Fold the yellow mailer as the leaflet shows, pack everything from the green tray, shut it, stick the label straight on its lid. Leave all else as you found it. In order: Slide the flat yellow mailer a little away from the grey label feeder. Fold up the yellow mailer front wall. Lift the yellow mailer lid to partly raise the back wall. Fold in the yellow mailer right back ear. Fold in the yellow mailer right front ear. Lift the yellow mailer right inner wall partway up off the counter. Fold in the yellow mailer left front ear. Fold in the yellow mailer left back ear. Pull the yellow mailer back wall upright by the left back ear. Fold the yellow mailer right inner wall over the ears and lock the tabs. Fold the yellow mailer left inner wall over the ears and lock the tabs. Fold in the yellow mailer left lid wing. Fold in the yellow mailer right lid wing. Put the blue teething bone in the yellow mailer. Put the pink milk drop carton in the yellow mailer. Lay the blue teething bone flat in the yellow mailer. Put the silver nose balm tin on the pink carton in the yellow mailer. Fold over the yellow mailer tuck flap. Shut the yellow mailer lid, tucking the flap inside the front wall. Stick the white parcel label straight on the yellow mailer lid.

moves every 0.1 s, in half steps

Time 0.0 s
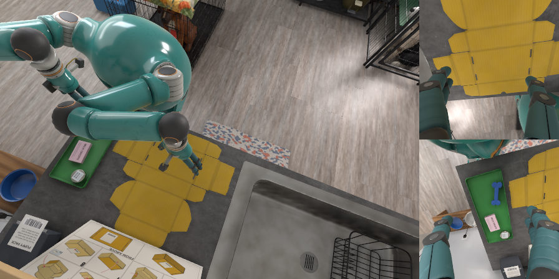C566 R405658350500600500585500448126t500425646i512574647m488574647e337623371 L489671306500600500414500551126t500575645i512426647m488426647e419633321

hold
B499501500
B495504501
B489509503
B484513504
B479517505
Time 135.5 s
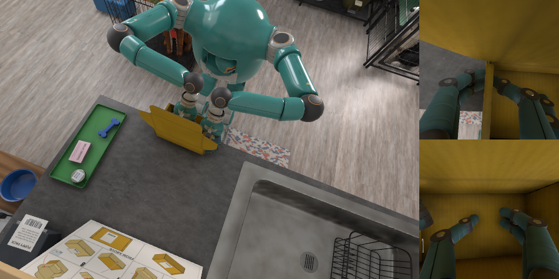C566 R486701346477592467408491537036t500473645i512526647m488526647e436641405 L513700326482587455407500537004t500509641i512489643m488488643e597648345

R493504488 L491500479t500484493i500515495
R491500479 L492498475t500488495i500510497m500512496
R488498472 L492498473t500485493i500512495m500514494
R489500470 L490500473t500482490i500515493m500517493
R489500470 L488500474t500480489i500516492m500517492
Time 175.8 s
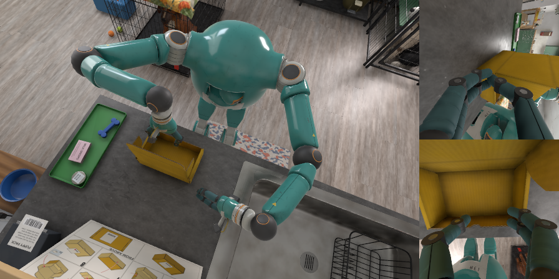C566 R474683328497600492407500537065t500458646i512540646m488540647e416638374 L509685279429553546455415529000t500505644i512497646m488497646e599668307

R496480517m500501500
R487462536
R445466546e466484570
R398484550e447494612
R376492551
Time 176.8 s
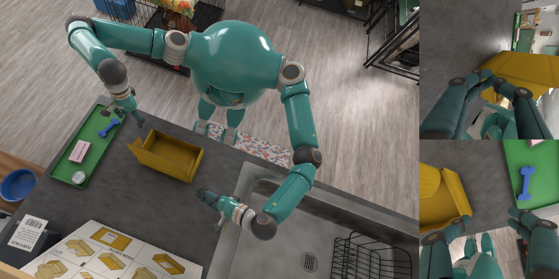C566 R442677345496600493421501562066t500458646i512540646m488541647e403637409 L509685279429553546455415529000t500505644i512497646m488497646e599669307

R472506503502564499500
R472506505502562500500
R474506504502562500500
R474506504500562500500
R472506503500562502500
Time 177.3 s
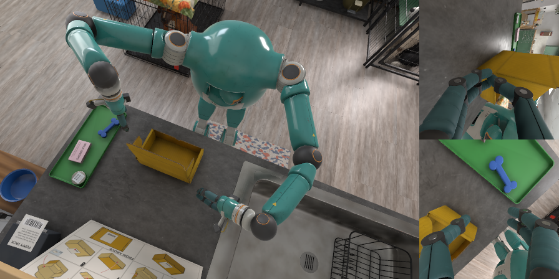C566 R434679346494600498470500595066t500458646i512540646m488541647e403637412 L509685279429553546455415529000t500505644i512497646m488497646e599668307

R472506503500562502500
R472506503501562502500
R472506503501560502500
R479506503500550502500
R485504502500538502500
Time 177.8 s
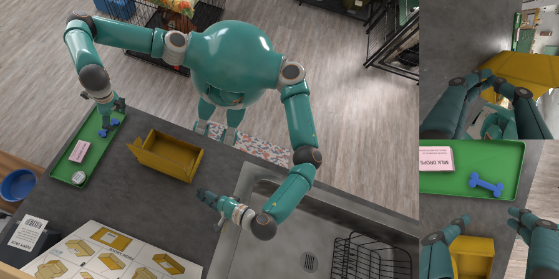C566 R427680348492600502524500597066t500458646i512540646m488541647e403638413 L509685279429553546455415529000t500505644i512497646m488497646e599668307

R491502502500520500500
R496502499500506500500
R500500500
hold
hold
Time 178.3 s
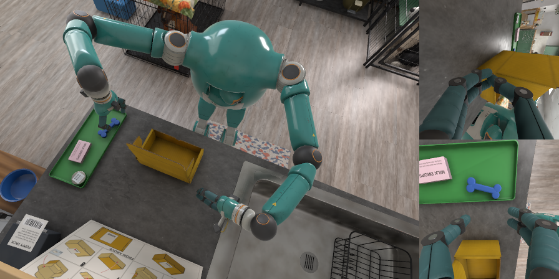C566 R426681348492600503533500594066t500458646i512540646m488541647e402638414 L509685279429553546455415529000t500505644i512497646m488497646e599668307

hold
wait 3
R493506502500482500500t500508500i500492500m500492500
R485514502500462500500t500512500i500488500m500488500
R479520503500444498500t500512500i500488500m500488500
R472524503500432498500t500503500i500498500m500498500
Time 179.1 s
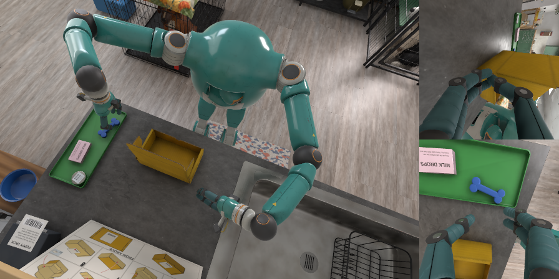C566 R423683348492600501508500600047t500468646i512531647m488531647e402638417 L509685279429553546455415529000t500505644i512497646m488497646e599668307

R470526503498428500500t500514497i500490498m500490498
R472524503498430500500t500503499i500498499m500498499
R474522504500434500500t500514496i500489498m500489498
R476524504500438502500t500498501i500500501m500499501
R477530502498440501500t500507498i500495499m500495499
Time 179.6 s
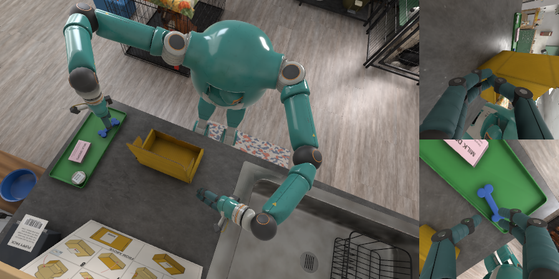C566 R416690349493600496447500585027t500479643i512523645m488523645e403638424 L509685279429553546455415529000t500505644i512497646m488497646e599668307

R479536501498446501500t500495502i500503501m500503501
R487544501500466502500i500502501
R496546501m500503501
R500538500t500497501
R500526500
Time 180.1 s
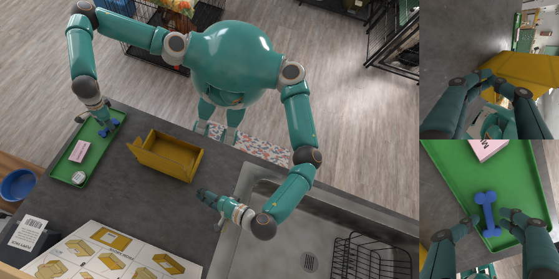C566 R413701349494600494427500568034t500474645i512525647m488525646e403638426 L509685279429553546455415529000t500505644i512497646m488497646e599668307

R500514500
hold
hold
Rt500504500i500496500m500498501
R502502500t500505500i500495500m500497501
Rt500505500i500495500
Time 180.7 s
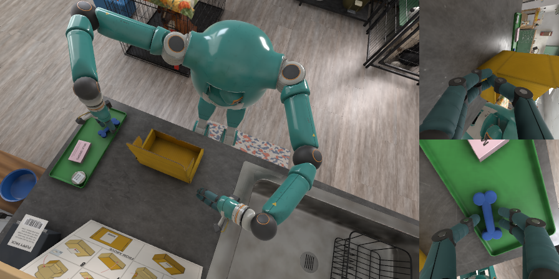C566 R413702350494600494427499568030t500476646i512523647m488524646e403638426 L509685279429553546455415529000t500505644i512497646m488497646e599669307

Rt500505500i500495500m500496501
Rt500505500i500495500m500495500
R500504498t500505500i500495500
Rt500505500i500495500m500495500
Rt500505500i500495500m500495500
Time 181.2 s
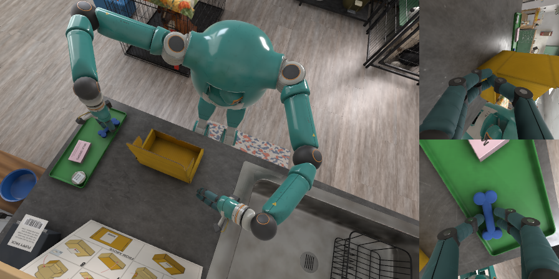C566 R413702349494600494427499568018t500483646i512516647m488521646e403638426 L509685279429553546455415529000t500505644i512497646m488497646e599669307

Rt500505500i500495500
Rt500501500i500499500m500496500
Rm500496500
R500502500t500504499i500496499m500498500
R500492500t500509497i500493498m500496499
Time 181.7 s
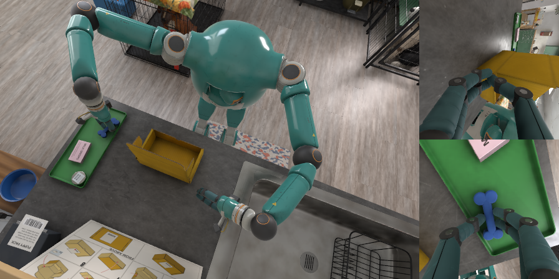C566 R413702349494600494427500568014t500485646i512514647m488518646e403638426 L509685279429553546455415529000t500505644i512497646m488497646e599668307

R502478500t500513495i500490496m500494498
R511448499500498500500m500493497
R528426495500492500500i500489496m500492497
R565432488500480500500
R602450481500470500500
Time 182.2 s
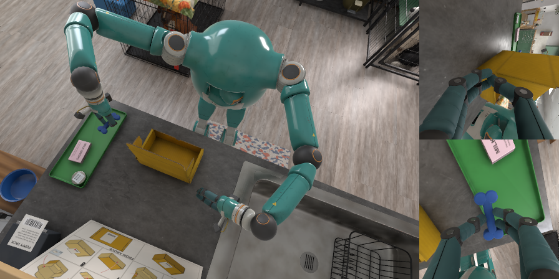C566 R420688348494600493422500563012t500487646i512514647m488517646e403638423 L509685279429553546455415529000t500505644i512497646m488497646e599668307

R621462477500464500500
R625466478500464500500
R623474471500470498500e513504394
R621486461500478498500e527500379
R619502448500488500500e540506368
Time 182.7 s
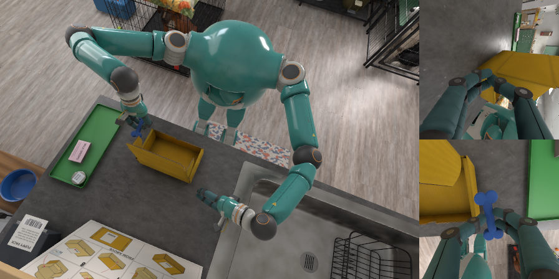C566 R453680340497600492408500538012t500487646i512514647m488517646e405640397 L509685279429553546455415529000t500505644i512497646m488497646e599668307

R612512442e549508374
R591514451
R565510465
R534506482
R510502494
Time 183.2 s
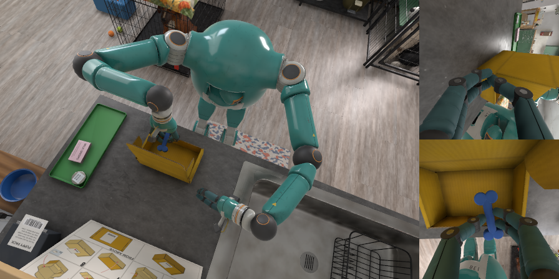C566 R475683329496600492407500537012t500487646i512514647m488517646e416641373 L509685279429553546455415529000t500505644i512497646m488497646e599668307

hold
hold
R499518498
R500540494
R500558492
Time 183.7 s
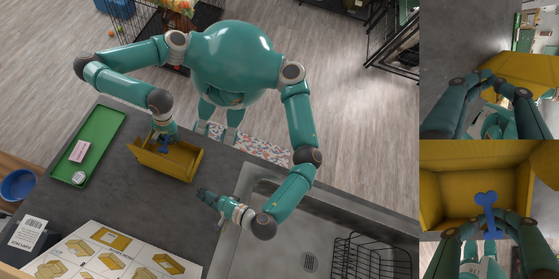C566 R475687328497600491407500537012t500487646i512514647m488517646e415643373 L509685279429553546455415529000t500505644i512497646m488497646e599668307

R501566490
R502562492
R500546498
R500546502502500499500
R501544504
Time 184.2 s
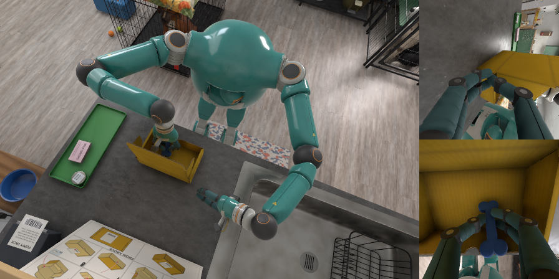C566 R475698326496599490407500537009t500487645i512511644m488516645e414649372 L509685279429553546455415529000t500505644i512497646m488497646e599668307

R501538504
R502534507
R502534507
hold
R499502498500500500500
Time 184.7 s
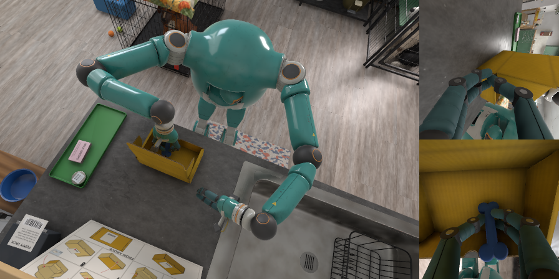C566 R474698326496599489407500537009t500487645i512511643m488515645e414649372 L509685279429553546455415529000t500505644i512497646m488497646e599668307

hold
hold
hold
hold
R500500500500500500500
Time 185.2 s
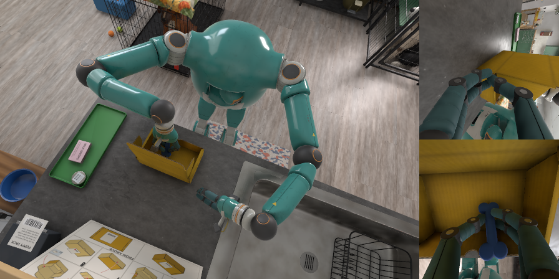C566 R474698325496599488407500537009t500487646i512511645m488515645e414649372 L509685279429553546455415529000t500505644i512497646m488497646e599668307

hold
hold
R500502500
R500500500500500500500
hold
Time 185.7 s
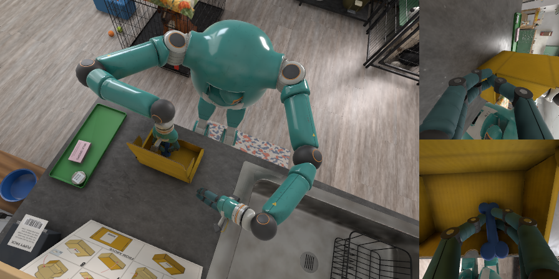C566 R474697325495599488407500537009t500487645i512512646m488515646e415649372 L509685279429553546455415529000t500505644i512497646m488497646e599668307

Ri500490496
hold
Rt500509497i500491497m500495499
Rt500504499i500496499m500498500
Rt500499500i500501500m500501500
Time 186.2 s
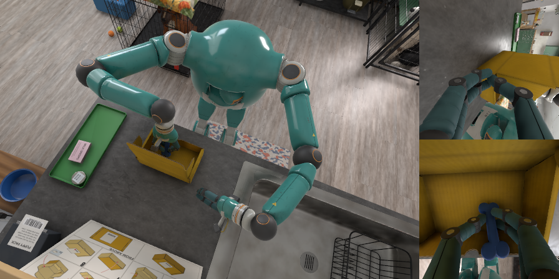C566 R474697325495599488407500537010t500487646i512512646m488516646e415649372 L509685279429553546455415529000t500505644i512497646m488497646e599668307

Rt500498500i500502500m500502500
Rt500497499i500504500m500503499
Rt500496499i500505500m500504499
Rt500492500i500509501m500506500
Rm500504501
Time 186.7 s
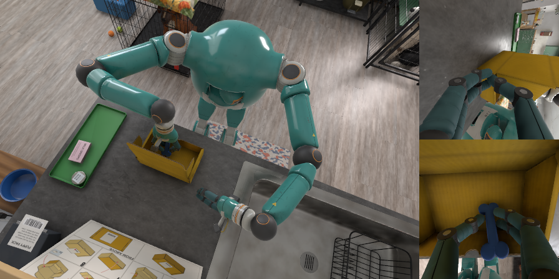C566 R474697325495599488407500537020t500482645i512517646m488521646e415649372 L509685279429553546455415529000t500505644i512497646m488497646e599668307

Rm500501501
hold
hold
R502496507507500498500
R506488518509500496500
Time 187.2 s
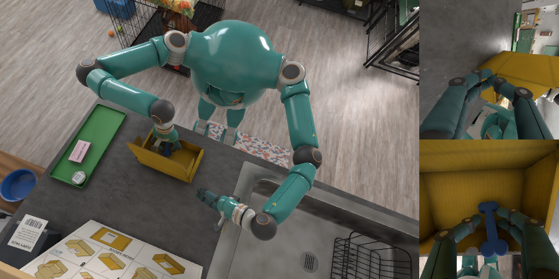C566 R475697326496600491407500537027t500477646i512521647m488522647e415649372 L509685279429553546455415529000t500505644i512497646m488497646e599668307

R509454523
R508416525
R486410531
R453430538
R424460540
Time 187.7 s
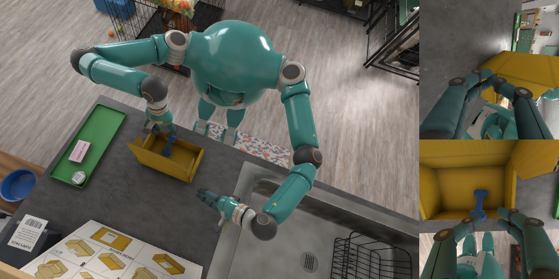C566 R469678335497600491407500537027t500477646i512521647m488522647e413641378 L509685279429553546455415529000t500505644i512497646m488497646e599668307

R405484542
R396496542e459490613
R397496540
R395498515500496500500
R393504483500492500500
